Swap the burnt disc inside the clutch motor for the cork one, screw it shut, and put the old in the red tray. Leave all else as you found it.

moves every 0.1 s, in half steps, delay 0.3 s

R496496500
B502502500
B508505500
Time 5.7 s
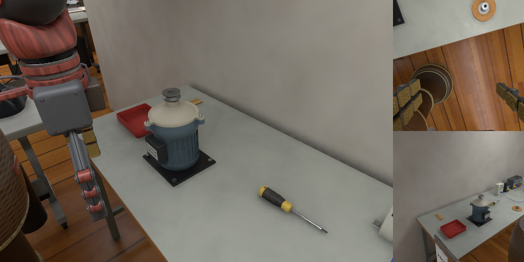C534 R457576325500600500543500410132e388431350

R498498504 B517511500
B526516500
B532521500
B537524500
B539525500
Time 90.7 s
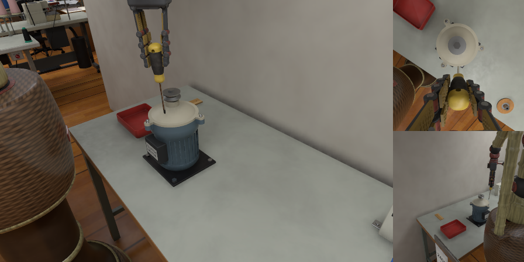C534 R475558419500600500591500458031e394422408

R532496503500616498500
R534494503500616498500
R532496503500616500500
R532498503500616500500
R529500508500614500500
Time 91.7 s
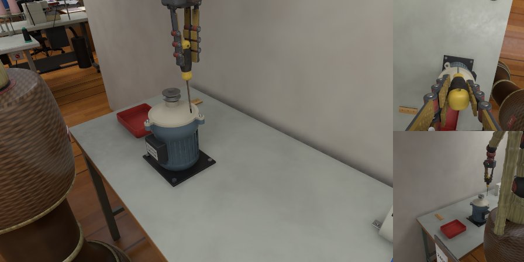C534 R492558422500600500421500439031e407427411

R519500517500616500500
R520500519500616498500
R518498519500614498500
R515500517500610498500
R513504513500586498500
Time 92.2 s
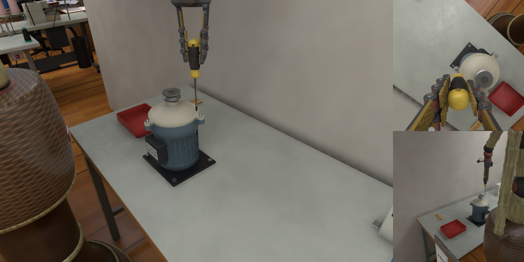C534 R497559427500600500407500537031e412430413

R509510507500560500500
R502508504502530500500
hold
R496496498500502498500
hold
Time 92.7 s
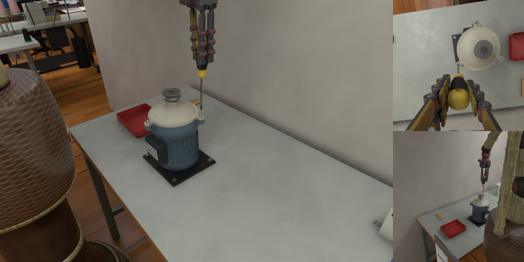C534 R501561430500600500449500586031e415432414

R498496500
hold
hold
R498496500
hold
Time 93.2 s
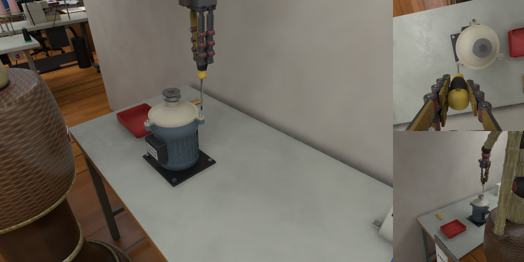C534 R501561430501600500450500587031e415432414

hold
R494506498
R492516497500500502500
R492524497
R496522498500494500500
R496514500500456498500
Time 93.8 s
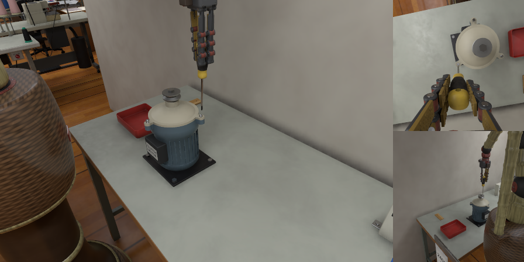C534 R500562430501600500450500587031e416433414

R492504503500414500500
R490504503500390500500
R490504503500386500500
R490504501500386500500
R490504499502386500500
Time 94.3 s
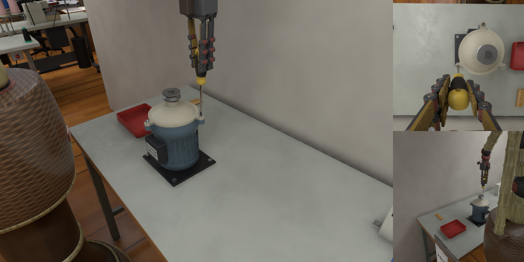C534 R500566430500600500421500561031e417433415

R490504497502386502500
R492504495500386500500
R492504495500384500500
R492504495500384500500
R493504493500386500500
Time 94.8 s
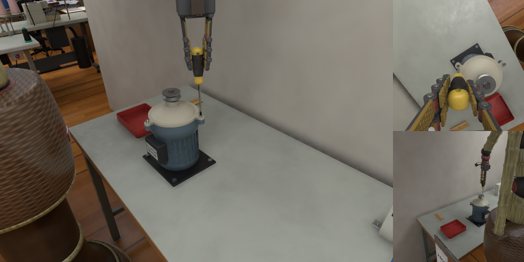C534 R498566430500600500406500466031e416433415

R493504493502386500500
R495504492502386500500
R495504492502384500500
R498504494502384500500
R500504494502386500500
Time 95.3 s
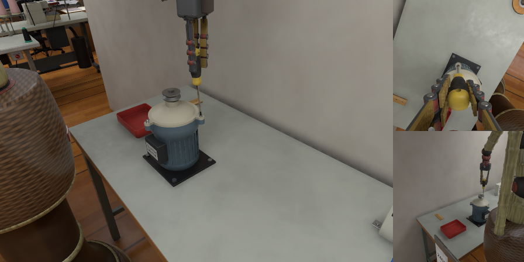C534 R497566429500600500478500402031e415433414

R500504496502386500500
R502504496502386500500
R502504496502386500500
R502504498502386500500
R500504500502386498500
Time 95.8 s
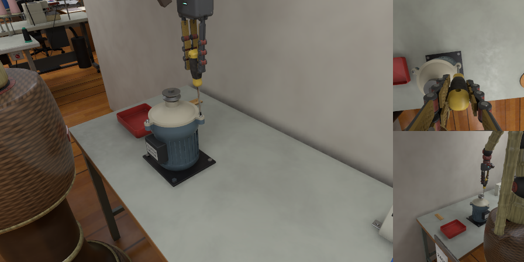C534 R498566428500600500571500430031e416433414

R500504500502384498500
R502504502502384500500
R502504502500386500500
R500504504500386500500
R498504504502386500500
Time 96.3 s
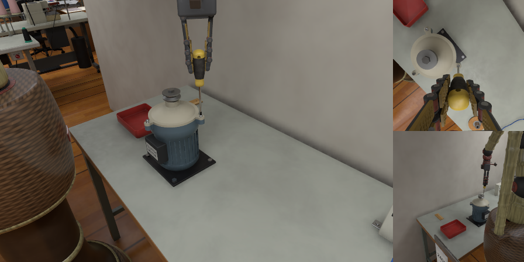C534 R499566427500600500597500523031e417433414

R498504506502386500500
R496504506502392500500
R496504504502430500500
R496504500502470500500
hold
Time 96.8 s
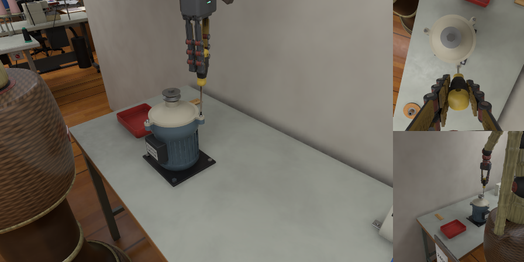C534 R501566428500600499534501594031e417434414

hold
R494492498500516500500
R494482498500536500500
R494476496500570500500
R495478492500600500500
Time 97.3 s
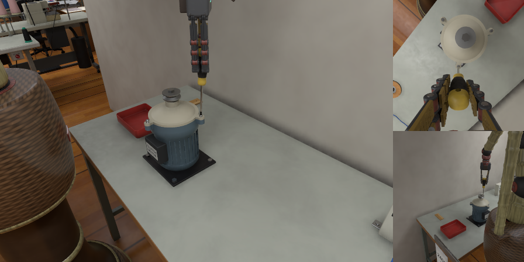C534 R501566429500600500513500599031e417434414

R493486492500616500500
R493492492500620500500
R492496497498622500500
R492498497498622500500
R492496499498620500500
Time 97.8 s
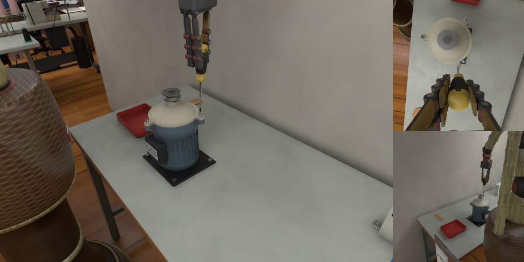C534 R500562428500600500571500570031e415432413

R490496501500620500500
R490496503500622500500
R490496503500622500500
R492496503498622500500
R492496505500622500500
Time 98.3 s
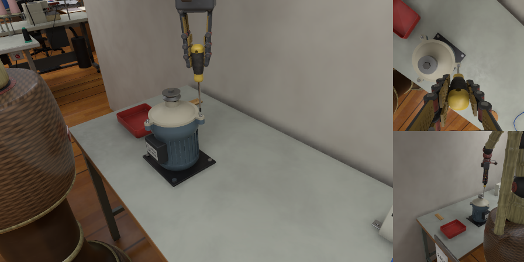C534 R498562427500600500592500461031e414431413

R494498506500622500500
R496496506500620500500
R498496506500620500500
R498496506500622500500
R500498506500622500500
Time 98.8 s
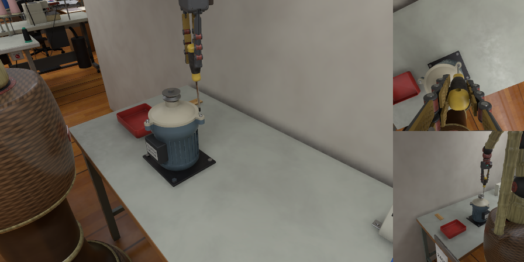C534 R497562429500600500509500400031e413431414

R500496504500622500500
R502496504500622500500
R502496504500622500500
R504496502500620500500
R504496500500612500500
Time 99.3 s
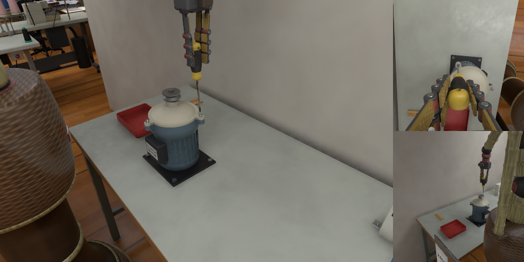C534 R497562430500600500417500445031e413431414

R502496498500574500500
hold
R498496500
R498496500498500500500
hold
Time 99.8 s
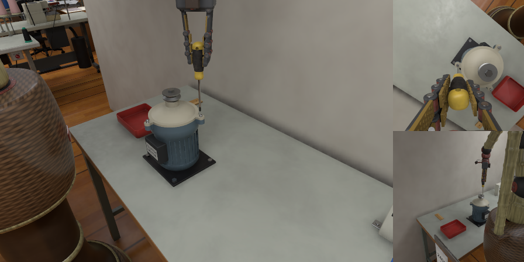C534 R499562430500600501404500527031e414432414

hold
hold
R500496496
hold
hold
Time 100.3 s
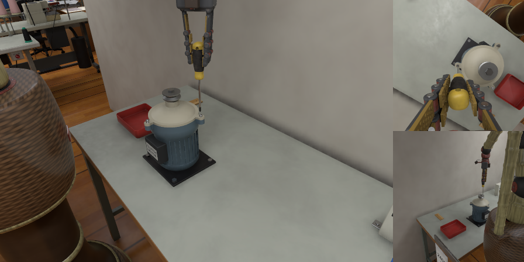C534 R499562431500600500404500528031e415432415

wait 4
R496496500
hold
hold
hold
R496512498502486500500
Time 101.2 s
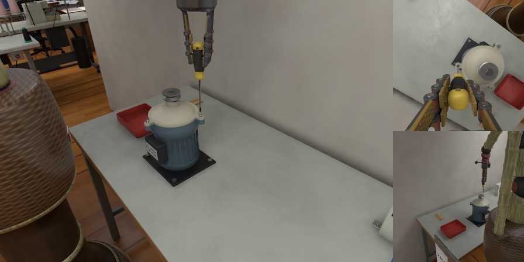C534 R499562430500600500404500528031e415432415

R496526498502466500500
R494522496500432500500
R494506496500400498500
R492506495500382498500
R494506494500378498500
R495506492500378500500
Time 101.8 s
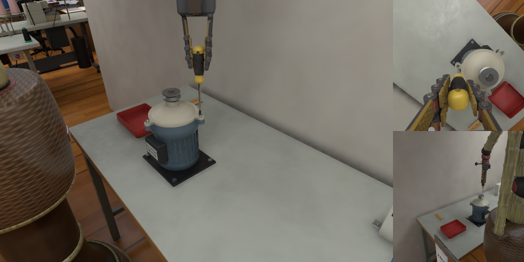C534 R499565430500600501400500494031e416433414

R497506492500378498500
R497506492500378498500
R495502492500378498500
R495502492500378500500
R498502494500378500500
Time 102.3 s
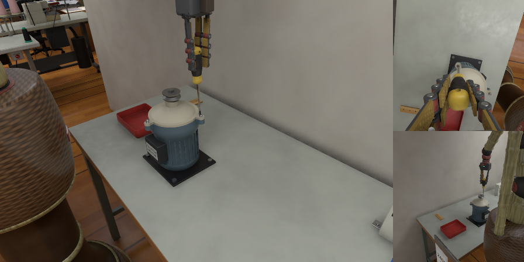C534 R498565429500600501457500410031e415433414

R500502494500378500500
R500502496500378498500
R500500496500378498500
R502500496500378498500
R502500498500378500500
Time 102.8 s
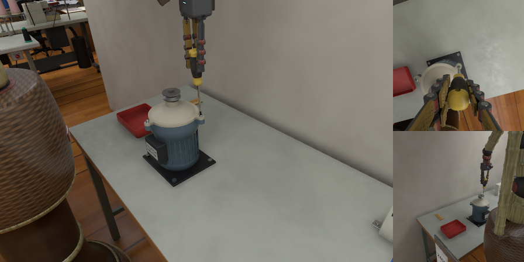C534 R498566428500600500560501420031e416433414

R502500498500380500500
R502500500500380498500
R502500500502378498500
R502500502502378498500
R502500504502378498500
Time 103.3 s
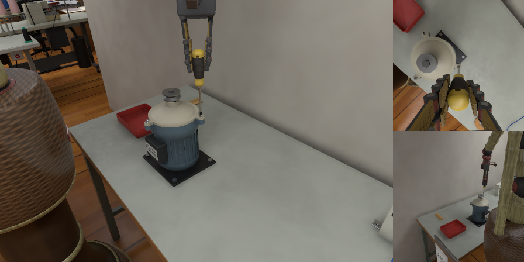C534 R499566428499600500599501514031e416433414

R500500506500378498500
R500498506502388498500
R498490502502442498500
R498480498502504498500
R498474496502564498500
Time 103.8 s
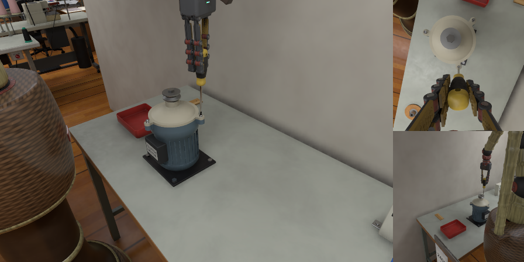C534 R500566428500600499534501594031e417434414

R496476494502600500500
R494486494500618502500
R494494494498620502500
R494498496498620500500
R492498499498620500500
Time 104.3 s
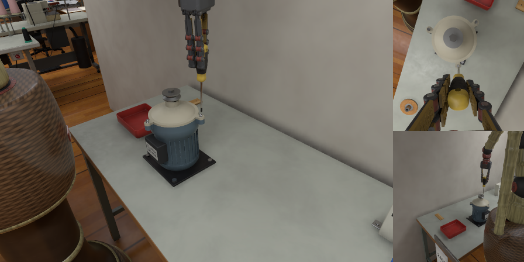C534 R500562428500600501563499577031e415432413

R492494499500622500500
R490494499500622500500
R492496501500622500500
R492498503498620500500
R492498505498620500500
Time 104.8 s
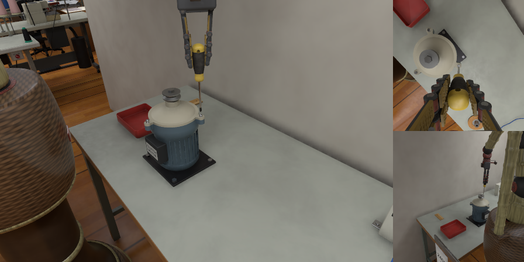C534 R499562427500600500598500481031e414431413

R494496504500622500500
R494496504500622500500
R496496504500622500500
R496496504500622500500
R498496504500622500500
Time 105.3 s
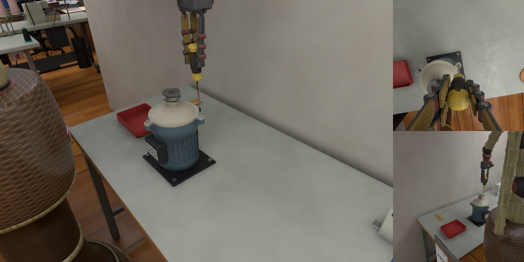C534 R497562428500600500530500405031e413431414

R500496504500620500500
R500496504500620500500
R502496504500622500500
R502496504500622500500
R504496502500622500500
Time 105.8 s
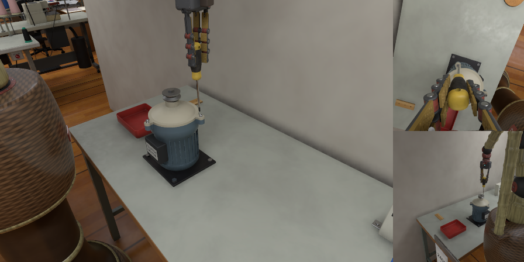C534 R498562430500600500431500428031e413431414

R504496500498614498500
R502496498498574498500
hold
R496496500502504500500
hold
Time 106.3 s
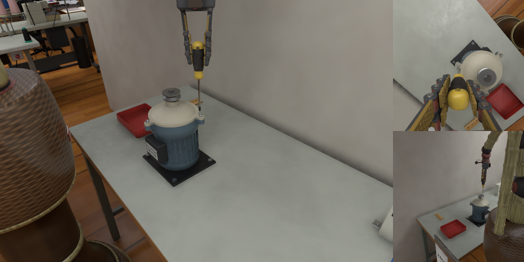C534 R499562430500600500403500523031e414432414

R498496500500500500500
hold
hold
R498498496
R500496494
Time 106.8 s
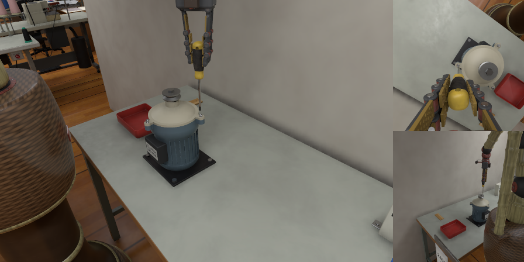C534 R499562430500600500404500528031e414432414

hold
R498496498500502500500
hold
hold
R498512498500484500500
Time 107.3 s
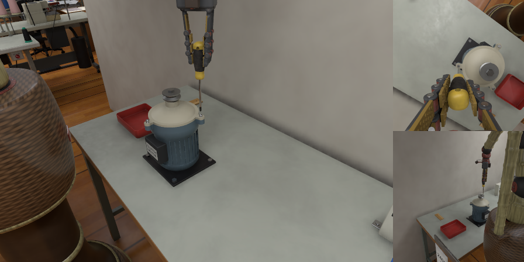C534 R499562430500600500404500528031e414432414

R496526498500464500500
R496522498500430500500
R496506498502400500500
R494504498500382500500
R494504498500378498500
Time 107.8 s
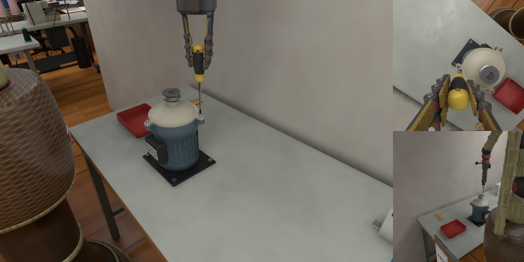C534 R499565430500600500401500512031e416433414

R496504496500378500500
R496504496502378500500
R496504496502378500500
R496504496502378498500
R498504496502378500500
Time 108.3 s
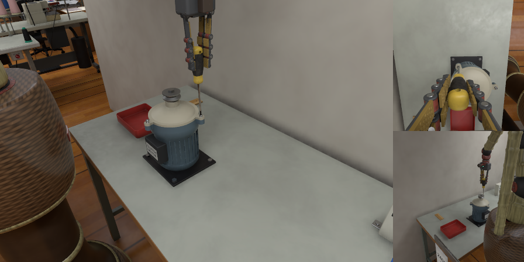C534 R498565429500600500439500421031e416433414

R498504496502378500500
R498504498500378500500
R498504498502378498500
R498504498502378500500
R498504496502378500500
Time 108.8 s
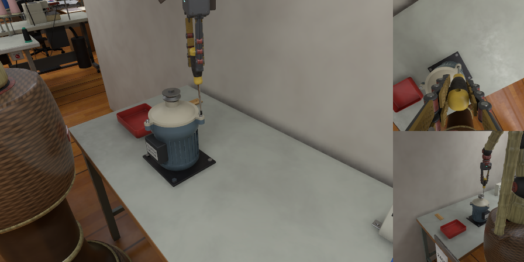C534 R498565428500600500541500409031e415433414

R498504498502378500500
R498504498502378500500
R498504500500378500500
R498504500500378500500
R498504500500378500500
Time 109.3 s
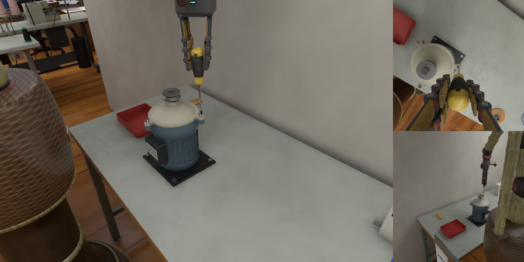C534 R499565428500600500600500492031e415433414

R498504498500378502500
R500504500500378502500
R498504500500388500500
R498494498500440500500
R496484496500502500500
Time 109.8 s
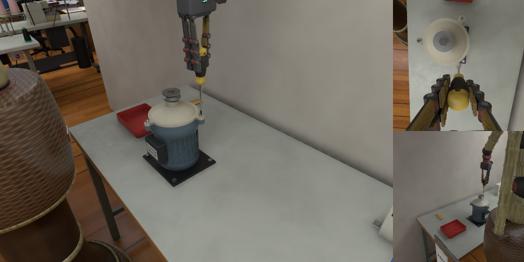C534 R500565428500600500554500584031e416433414

R496478496500562500500
R494478496500600500500
R494486496498618500500
R494492496498620500500
R494496498498620500500
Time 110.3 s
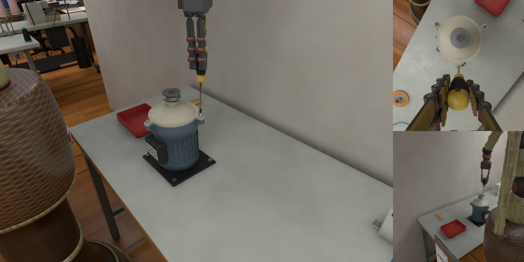C534 R500563428500600500546500589031e414432413

R494498500500620500500
R494496500500622500500
R494496500500622500500
R494496500500622500500
R494498502500622500500
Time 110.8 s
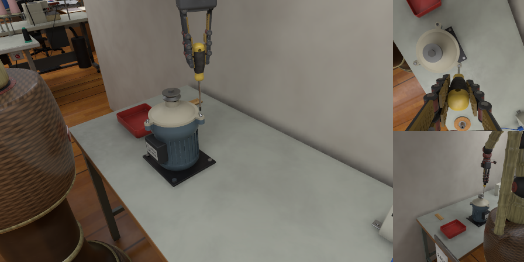C534 R499562428500600500600500503031e414432413

R494498504498622500500
R496496504498620500500
R496496504500620500500
R498496502500622500500
R498496502500622500500
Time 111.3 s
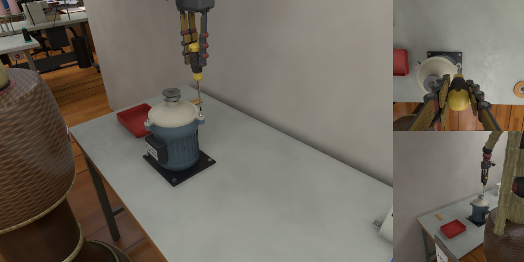C534 R498562428500600500550500413031e413431414

R500496502500622500500
R500496502500622500500
R500496502500622500500
R502496502500620498500
R502496502500620498500
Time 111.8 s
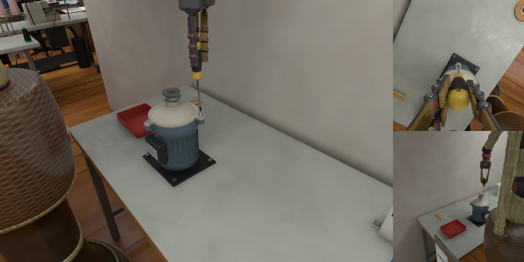C534 R498562429500600500447500415031e414432414

R502496500500622500500
R500496498500614500500
R500496498500574500500
hold
R498496500500506500500
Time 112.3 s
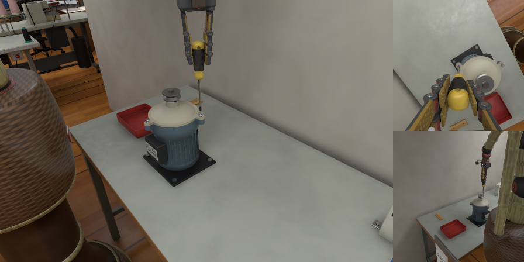C534 R499562430500600500400500506031e414432414

hold
hold
R498512498500484500500
R496526498500464500500
R494524498500430500500
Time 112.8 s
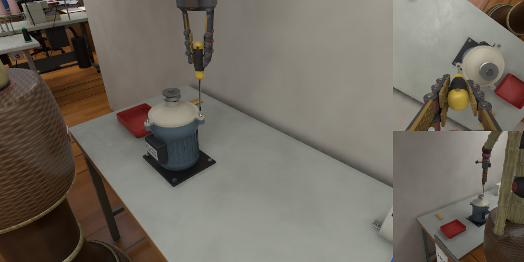C534 R499562430500600500404500528031e414432414

R496506498500400500500
R492500499500384500500
R494500496500380500500
R494500496500378500500
R496500494500378500500
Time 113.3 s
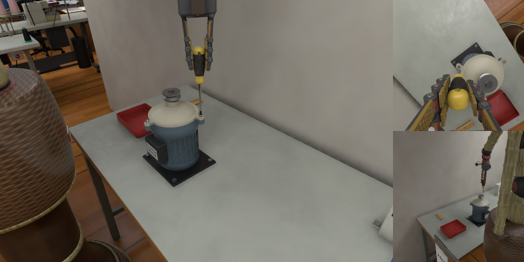C534 R499565430500600500404500473031e416433414

R496498496500378500500
R496498494500378500500
R496498496500378500500
R498498494500378500500
R498498496500378498500
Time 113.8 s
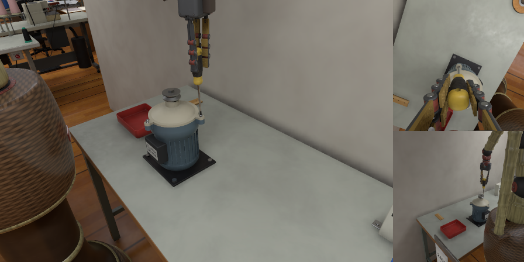C534 R498566429500600501478501402031e415433414

R498498496500380498500
R500498496500380498500
R500498496500378500500
R502498498500378500500
R500498498500378498500
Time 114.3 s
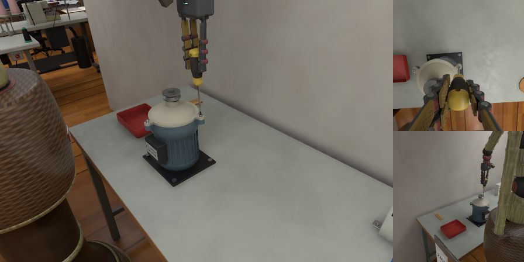C534 R498566428500600501575500434031e415433413

R500498500500378498500
R500498500500378498500
R502498500500378500500
R502498500500378500500
R502498502500380500500
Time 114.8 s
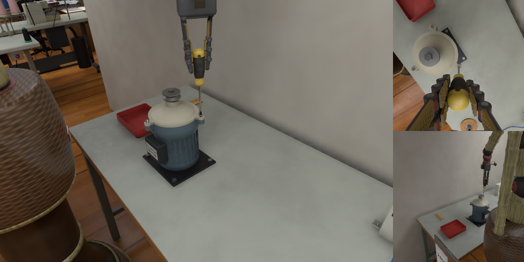C534 R499566428500600500594500535031e416433413

R500496502500390498500
R498488500500440498500
R498478498500502498500
R498474496500564500500
R496478496500602500500
